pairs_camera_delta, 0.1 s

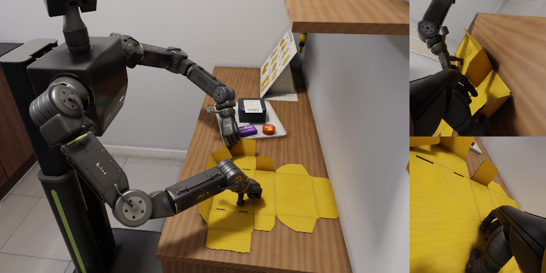R 145 216 1106, 4 83 55, 78 -37 51, 21, tips 11 16 89, 14 62 89, 5 36 61, -8 34 54, -18 33 49. L 104 38 1281, 29 81 50, 11 -55 83, 22, tips 13 -12 91, 14 -57 91, 5 -36 62, -8 -34 56, -18 -33 50. Base. Camera 801, -2 -83 -56

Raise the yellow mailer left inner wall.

R: position x=+0 y=+14 z=+9 rotation rx=+0.4 ry=-0.1 rz=+0.2 grip=+4 thumb thumb_x=+3 thumb_y=-3 thumb_z=+1 index index_x=+0 index_y=+2 index_z=+2 middle middle_x=+0 middle_y=+0 middle_z=+0 ring ring_x=+0 ring_y=+0 ring_z=-1 little little_x=+0 little_y=+0 little_z=+0 | L: position x=+2 y=+1 z=+1 rotation rx=+0.0 ry=-0.1 rz=+0.1 grip=-2 thumb thumb_x=+0 thumb_y=+0 thumb_z=+0 index index_x=+0 index_y=+5 index_z=+0 middle middle_x=+0 middle_y=+0 middle_z=+0 ring ring_x=+0 ring_y=+0 ring_z=+0 little little_x=+0 little_y=+0 little_z=+0 | base forward=+0 left=+0 turn_left=+0.0
